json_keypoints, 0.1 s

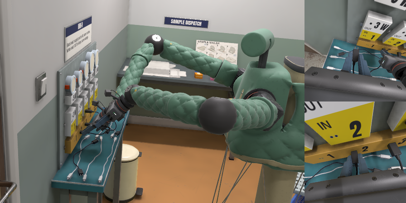R 886 119 837, 74 -1 -68, 0 -100 1, 17. L 786 298 966, 71 0 -71, 0 -100 0, 17. Base. Camera 524 1734 1591, 3 -94 -33, -100 -6 8
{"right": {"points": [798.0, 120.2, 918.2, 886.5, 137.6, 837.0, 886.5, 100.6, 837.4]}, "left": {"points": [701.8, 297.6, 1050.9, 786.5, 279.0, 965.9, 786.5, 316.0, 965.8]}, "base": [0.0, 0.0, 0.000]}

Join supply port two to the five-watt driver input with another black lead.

{"right": {"points": [808.3, 119.6, 917.3, 898.2, 128.4, 837.6, 898.1, 108.3, 837.8]}, "left": {"points": [702.4, 297.7, 1050.6, 786.9, 287.6, 965.5, 786.9, 307.6, 965.4]}, "base": [-0.2, 0.0, 0.000]}
